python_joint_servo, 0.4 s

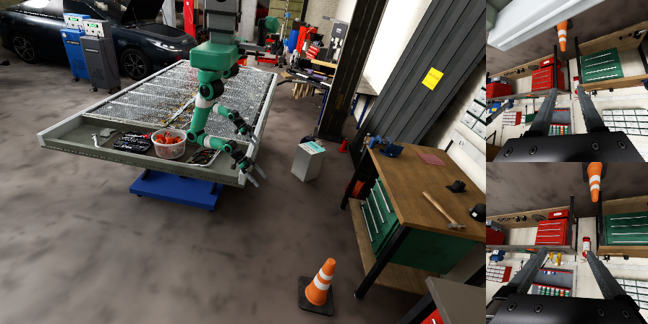R joints 20 -26 125 0 -43 0, 315 -314 238, 78 -28 -56, 34 94 0, 80. L joints -24 -41 129 0 -33 2, 239 93 229, 76 -34 -56, 40 92 -2, 40. Torso joints 523. Base. Camera 326 -1371 1064, -9 82 -56, 98 17 9
right.servo_j([0.346, -0.455, 2.183, -0.003, -0.751, 0.005])
right.gripper.move(0.080)
left.servo_j([-0.423, -0.712, 2.254, -0.006, -0.568, 0.027])
left.gripper.move(0.040)
torso.move(0.523)
base.move(0.000, 0.000, 0.000)

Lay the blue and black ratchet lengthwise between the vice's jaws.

right.servo_j([0.344, -0.454, 2.182, -0.006, -0.751, 0.008])
left.servo_j([-0.418, -0.711, 2.254, 0.000, -0.568, 0.019])
base.move(-0.075, -0.022, 0.003)
